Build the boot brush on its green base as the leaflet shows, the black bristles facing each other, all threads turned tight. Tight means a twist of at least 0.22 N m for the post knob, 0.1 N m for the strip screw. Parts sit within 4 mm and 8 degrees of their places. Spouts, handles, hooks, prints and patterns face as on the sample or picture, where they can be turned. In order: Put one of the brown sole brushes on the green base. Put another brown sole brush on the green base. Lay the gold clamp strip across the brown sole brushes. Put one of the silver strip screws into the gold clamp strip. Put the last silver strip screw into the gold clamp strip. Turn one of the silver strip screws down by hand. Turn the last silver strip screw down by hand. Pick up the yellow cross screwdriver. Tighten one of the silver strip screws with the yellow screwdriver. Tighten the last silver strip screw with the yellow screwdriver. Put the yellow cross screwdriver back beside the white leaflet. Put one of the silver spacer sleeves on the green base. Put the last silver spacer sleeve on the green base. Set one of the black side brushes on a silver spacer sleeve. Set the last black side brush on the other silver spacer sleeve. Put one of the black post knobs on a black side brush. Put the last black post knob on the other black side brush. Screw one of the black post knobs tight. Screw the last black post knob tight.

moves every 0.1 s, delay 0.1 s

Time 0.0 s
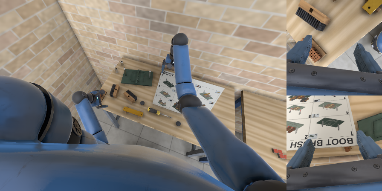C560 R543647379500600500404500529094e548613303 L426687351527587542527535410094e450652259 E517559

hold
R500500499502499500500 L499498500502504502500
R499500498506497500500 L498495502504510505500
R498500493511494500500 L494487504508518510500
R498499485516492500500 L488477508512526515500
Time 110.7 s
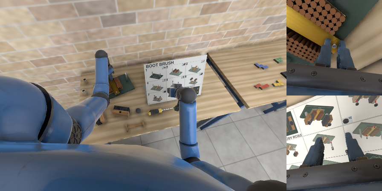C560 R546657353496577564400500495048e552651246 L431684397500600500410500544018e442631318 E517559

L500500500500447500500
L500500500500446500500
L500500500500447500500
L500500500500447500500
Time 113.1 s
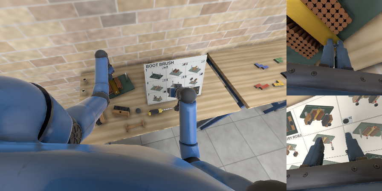C560 R546657353496577564400500495048e552651245 L431684397500600500416500554009e442630318 E517559

L500500499500554500500
L500500499500547500500
L500500499500538500500
L500500499500534500500
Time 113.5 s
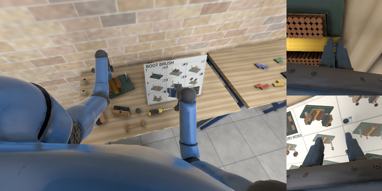C560 R546657353496577564400500495048e552651245 L431684397500600500482500598009e442630318 E517559

L500500499500534500500
L500500499500534500500
L500500499500532500500
L500500499500520500500
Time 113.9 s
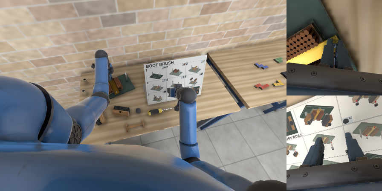C560 R546657353496577564400500495048e552651245 L431684397500600500527500596010e442630318 E517559

hold
hold
L500500499500500500510
L500500499500500500508
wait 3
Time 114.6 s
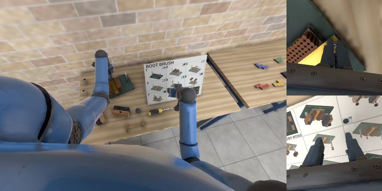C560 R546657353496577564400500495048e552651245 L431684397500600500538500593010e442630318 E517559

hold
hold
hold
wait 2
L500492500
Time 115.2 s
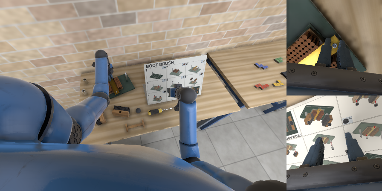C560 R546657353496577564400500495048e552651246 L431684397500600500538500593018e442630318 E517559

L500483500
L500475500
L500471500
L500475500
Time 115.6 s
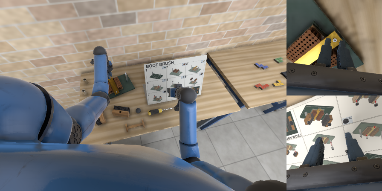C560 R546657353496577564400500495048e552651245 L431676397500600500538500593018e442630319 E517559

L500483500
L500492500
hold
hold
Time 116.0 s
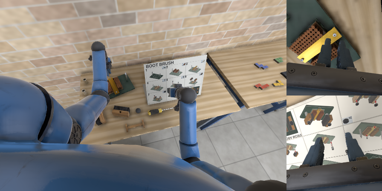C560 R546657353496577564400500495048e552651245 L431670397500600500538500593018e441629320 E517559

R500498500 L500498500
R500492500e500493500 L500492500e500493499
R500484500e500484500 L500485499e500485499
R500478499e500479500 L500478499e500480499
R500474499e500479502 L500474499e500479501
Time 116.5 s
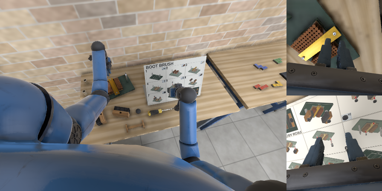C560 R546657353496577564400500495048e552649246 L431669397500600500538500593018e441628320 E517559

R500477500e500480502 L500476500e500480501
R500481500e500481500 L500480500e500481500
R500481500e500481500 L500481500e500481500
R500481500e500481500 L500481500e500481499
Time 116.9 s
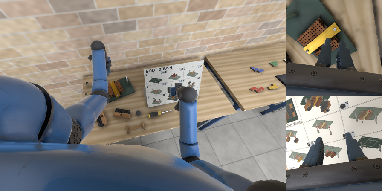C560 R546655353496577564400500495048e552650247 L431668397500600500538500593018e441629320 E517559

R500481500e500480500 L500481500e500481499
R500480499e500480500 L500480499e500481499
R500481499e500480499 L500481499e500481499
R500486500e500481497 L500486500e500481499
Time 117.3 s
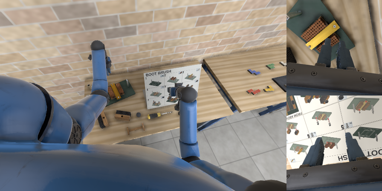C560 R546655353496577564400500495048e552649246 L431668397500600500538500593018e441628320 E517559

R500493500e500488497 L500494500e500488499
hold
R500500500 L500500500
hold
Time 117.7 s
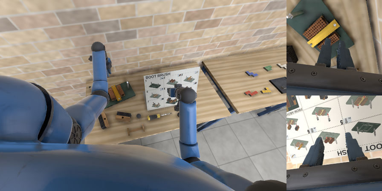C560 R546657353496577564400500495048e552651246 L431670397500600500538500593018e441629320 E517559

R500499500
hold
L500499499500494500500
L500500499500487500500
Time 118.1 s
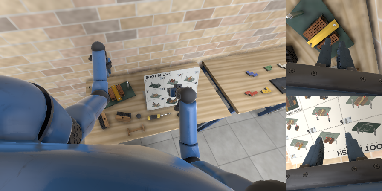C560 R546657353496577564400500495048e552651246 L431670397500600500538500593018e441629320 E517559

L502502496500476500500
L503504494500464500500
L504505492500457501500
L505506490500454501500
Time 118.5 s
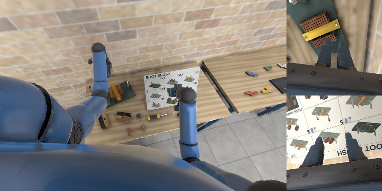C560 R546657353496577564400500495048e552651246 L432671395500600500493500600018e442631317 E517559

L506508489500453500500
L506508489500452500500
L506508488500452500500
L506509488500452500500
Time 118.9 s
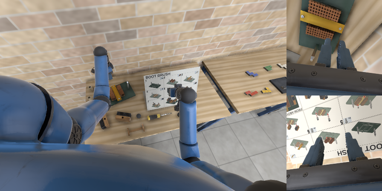C560 R546657353496577564400500495048e552651246 L434675390500600500428500570018e444635313 E517559

L506509488500452500500
L507509487500452500500
L507510487500452500500
L506510487500452500500
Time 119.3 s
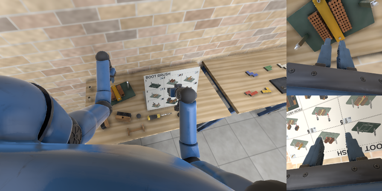C560 R546657353496577564400500495048e552651246 L437679385500600500400500503018e445639307 E517559

L506510488500452500500
L507511488500453500500
L507512487500452500500
L506511487500452500500
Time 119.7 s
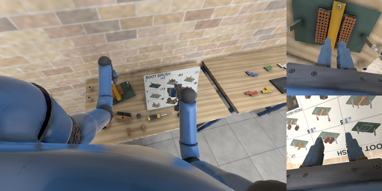C560 R546657353496577564400500495048e552651246 L440683380500600500418499443018e446641302 E517559

L506511487500452500500
L507512488500452500500
L506512488500452500500
L506512488500453500500
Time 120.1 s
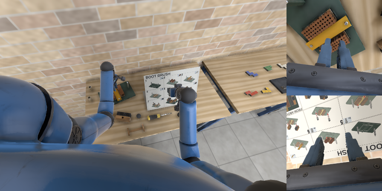C560 R546657353496577564400500495048e552651246 L443689374500600499487499401018e448645295 E517559

L506513488500452500500
L506514489500452500500
L506515490501452500500
L505516490501453500500
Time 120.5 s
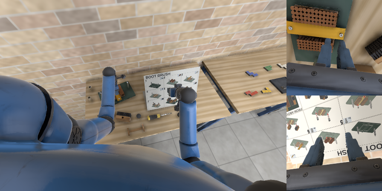C560 R546657353496577564400500495048e552651246 L446696369500600499557499418018e449647289 E517559

L504515491500458500500
L503514494500464500500
L502512496500473500500
L501509498500483500500
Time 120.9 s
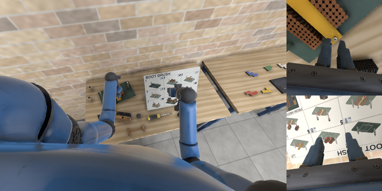C560 R546657353496577564400500495048e552651246 L447702366500600500592500460018e449648286 E517559

L501505499500491500500
L500501500
hold
hold
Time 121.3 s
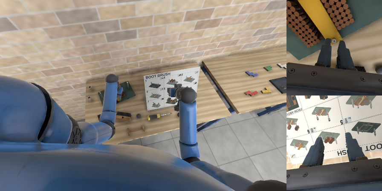C560 R546657353496577564400500495048e552651246 L447704365500600500597500476018e449649285 E517559

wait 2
L500505500
L500511500
L500513500
L500511500500500500482
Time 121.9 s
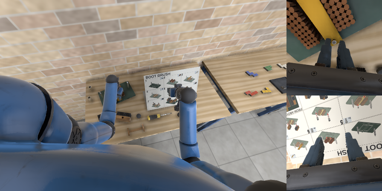C560 R546657353496577564400500495048e552651246 L447707365500600500597500476018e449649285 E517559

L500506500
hold
hold
L500500500500504500500
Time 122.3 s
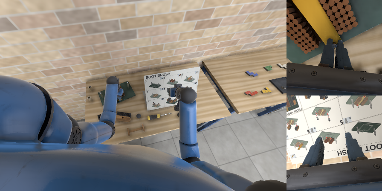C560 R546657353496577564400500495048e552651246 L447710365500600500597500476010e449648285 E517559

L500500500500525500500
L500500500500546500500
L500500500500555499500
L500500500500558499500
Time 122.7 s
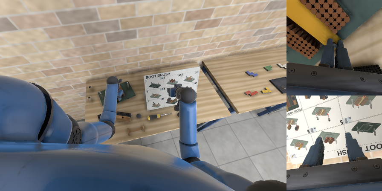C560 R546657353496577564400500495048e552651246 L447710365500600500575500434009e449648286 E517559

L500500500500558500500
L500500500500558500500
L500500500500557500500
L500500500500557500500
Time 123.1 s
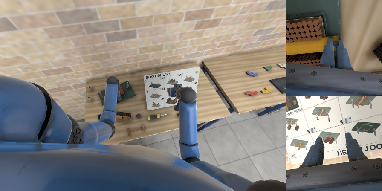C560 R546657353496577564400500495048e552651246 L447710365500600500507500400009e449648286 E517559

L500500500500557500500
L500500500500558500500
L500500500500558500500
L500500500500557500500
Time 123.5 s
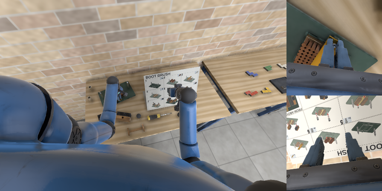C560 R546657353496577564400500495048e552651246 L447710365500600500427500431009e449648286 E517559

L500500500500557500500
L500500500500558500500
L500500500500558500500
L500500500500558500500
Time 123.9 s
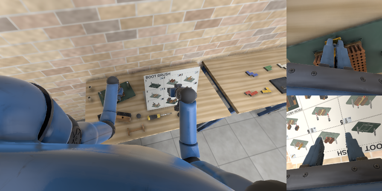C560 R546657353496577564400500495048e552651246 L447710365500600500403500524009e449648286 E517559

L500500500500558500500
L500500500500557500500
L500500500500557500500
L500500500500558500500
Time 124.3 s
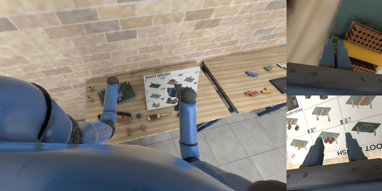C560 R546657353496577564400500495048e552651246 L447710365500600500457500590009e449649285 E517559

L500500500500558500500
L500500500500557500500
L500500500500557500500
L500500500500558500500
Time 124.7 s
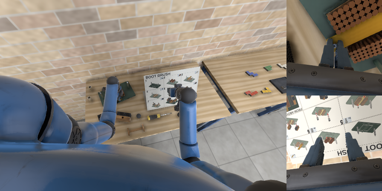C560 R546657353496577564400500495048e552651246 L447710365500600500542500591009e449649285 E517559

L500500500500558500500
L500500500500553500510
L500500500500533500508
hold
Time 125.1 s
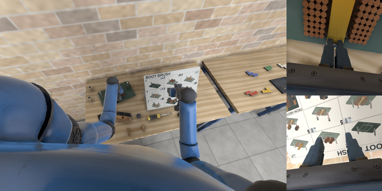C560 R546657353496577564400500495048e552651246 L447710365500600500593500537009e449649285 E517559

hold
L500500500500500500500
hold
hold
L500499500500475500500
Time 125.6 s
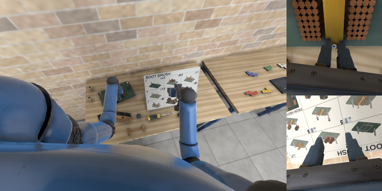C560 R546657353496577564400500495048e552651246 L447710365500600500596500528017e449648285 E517559

L500499500500451500500
L500500500500443500500
L500500499500442500500
L500500499500443500500
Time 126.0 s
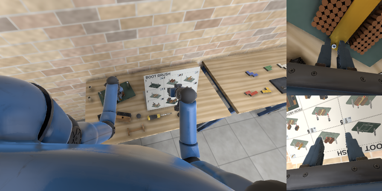C560 R546657353496577564400500495048e552651246 L447710365500600500545500589017e449649285 E517559

L500500500500443500500
L500500500500442500500
L500499500500442500500
L500499500500442500500
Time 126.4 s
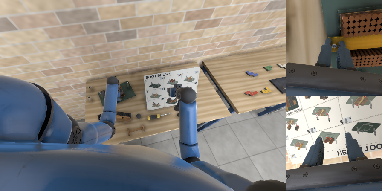C560 R546657353496577564400500495048e552651246 L447710365500600500460499592017e449649285 E517559

L500500500500442500500
L500500500500443500500
L500500500500443500500
L500500500500442500500
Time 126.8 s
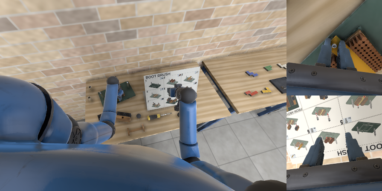C560 R546657353496577564400500495048e552651246 L447710365499600500407499538017e449648285 E517559

L500500499500442500500
L500499499500442500500
L500499500500442500500
L500500500500442499500
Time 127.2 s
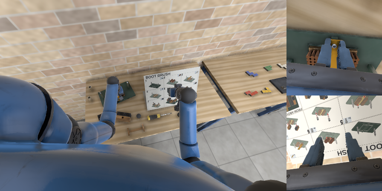C560 R546657353496577564400500495048e552651246 L447710365499600500418499442017e449648286 E517559

L500500500500443499500
L500500500500443500500
L500500500500442500500
L500500499500442500500
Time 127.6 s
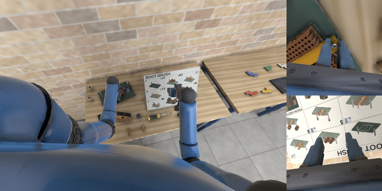C560 R546657353496577564400500495048e552651246 L447710365500600500493500400017e449648286 E517559

L500499499500443500500
L500499500500443500500
L500500500500442500500
L500500500500442500500
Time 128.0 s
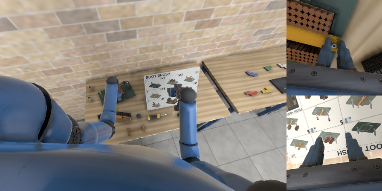C560 R546657353496577564400500495048e552651246 L447710365501600500573500431017e449648285 E517559

L500500500500446500483
L500500500500467500500
L500500500500489500500
hold
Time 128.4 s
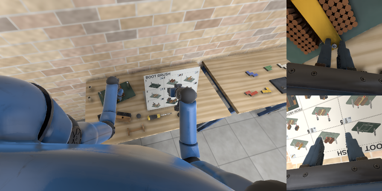C560 R546657353496577564400500495048e552651246 L447710365501600500597499476017e449648285 E517559

L500499500
hold
L500499500500504500500
L500499500500525500500
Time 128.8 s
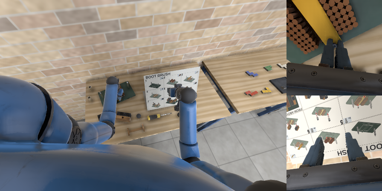C560 R546657353496577564400500495048e552651246 L447710365501600500597499476009e449648285 E517559

L500499500500547500500
L500499500500555500500
L500499500500557500500
L500499500500558500500
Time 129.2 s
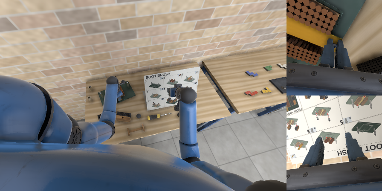C560 R546657353496577564400500495048e552651246 L447710365501600500559499420009e449648286 E517559

L500499500500558500500
L500499500501557500500
L500499500500557500500
L500499500500558500500
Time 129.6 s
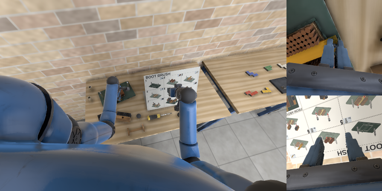C560 R546657353496577564400500495048e552651246 L447710365500600499465499406009e449648286 E517559

L500499500500558500500
L500499500500558500500
L500499500500558500500
L500499500500557500500
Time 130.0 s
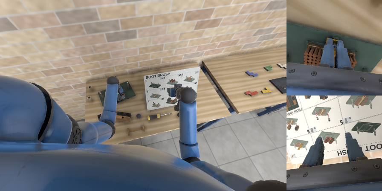C560 R546657353496577564400500495048e552651246 L447710365500600500405500469009e449648286 E517559

L500499500500557500500
L500499500500558500500
L500499500500558500500
L500499500500557500500
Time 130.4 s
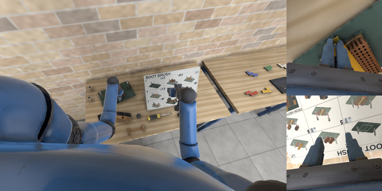C560 R546657353496577564400500495048e552651246 L447710365500600500410500544009e449648285 E517559

L500500500500558500500
L500500500500558500500
L500500500500557500500
L500500500500557500500
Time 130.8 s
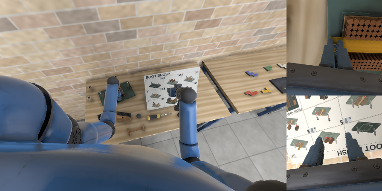C560 R546657353496577564400500495048e552651246 L447710365500600500477500597009e449648286 E517559

L500500500500558500500
L500500500500558500500
L500500500500558500500
L500500500500557500500
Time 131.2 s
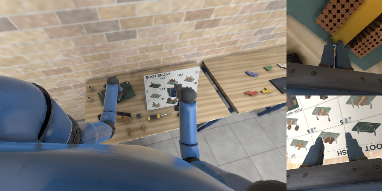C560 R546657353496577564400500495048e552651246 L447710365500600500569500572009e449649285 E517559

L500500500500554500510
L500500500500533500509
L500500500500511500500
hold
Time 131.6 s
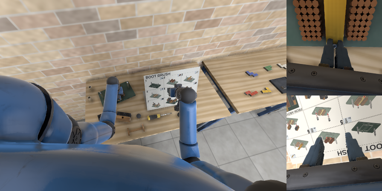C560 R546657353496577564400500495048e552651246 L447710365500600500596500529013e449649285 E517559

hold
hold
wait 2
L500499500500476500500
L500499500500451500500
